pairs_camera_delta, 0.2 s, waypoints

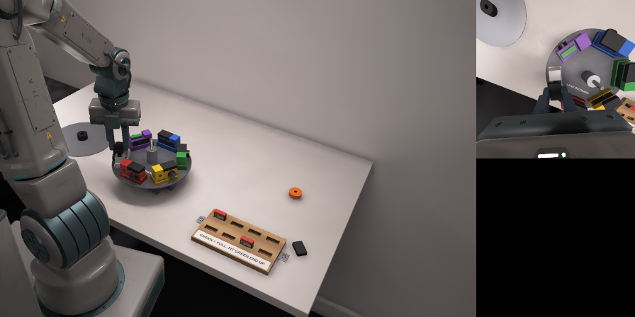R -298 -34 1051, -9 79 61, 100 4 9, 23. Camera 759, 8 -79 -61

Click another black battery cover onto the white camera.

position x=+2 y=+2 z=+2 rotation rx=-0.2 ry=+0.4 rz=-0.6 grip=-9
